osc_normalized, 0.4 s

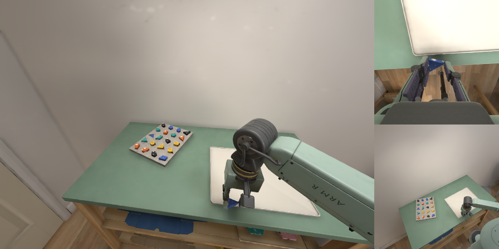R 490 -108 65, 0 0 -100, -8 -100 0, 35. Base. Camera 245 10 491, 84 10 -54, 11 -99 0

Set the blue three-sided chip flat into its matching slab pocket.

[0.323, 0.359, 0.044, -0.004, 0.007, -0.253, 0.51, 0.000, 0.000, 0.000]
